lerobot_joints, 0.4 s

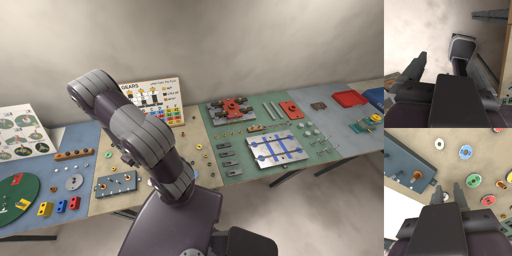R joints 20 18 41 116 3 5 -11, 312 -278 98, 1 0 -100, -20 -98 0, 27. L joints 18 15 8 124 0 33 -18, 357 283 237, 0 0 -100, 0 -100 0, 94. Torso joints 821. Base. Head -72 54. Camera -36 -70 827, 18 -55 -81, -95 -30 0
{"right_j1.pos": 19.8, "right_j2.pos": 18.1, "right_j3.pos": 40.6, "right_j4.pos": 115.6, "right_j5.pos": 2.9, "right_j6.pos": 5.3, "right_j7.pos": -11.4, "right_grip.pos": 29, "left_j1.pos": 17.8, "left_j2.pos": 15.1, "left_j3.pos": 8.1, "left_j4.pos": 124.2, "left_j5.pos": 0.2, "left_j6.pos": 32.8, "left_j7.pos": -18.0, "left_grip.pos": 100, "t1.pos": 820.8, "forward.pos": 0.0, "left.pos": 0.0, "turn_left.pos": 0.0, "pan.pos": -72.3, "tilt.pos": 54.4}

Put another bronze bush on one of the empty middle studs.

{"right_j1.pos": 42.9, "right_j2.pos": 22.9, "right_j3.pos": 37.9, "right_j4.pos": 116.4, "right_j5.pos": -0.1, "right_j6.pos": 2.9, "right_j7.pos": -32.1, "right_grip.pos": 34, "left_j1.pos": 17.8, "left_j2.pos": 15.1, "left_j3.pos": 8.1, "left_j4.pos": 124.2, "left_j5.pos": 0.0, "left_j6.pos": 32.7, "left_j7.pos": -17.8, "left_grip.pos": 100, "t1.pos": 820.8, "forward.pos": 0.1, "left.pos": 0.0, "turn_left.pos": 0.0, "pan.pos": -72.3, "tilt.pos": 54.4}
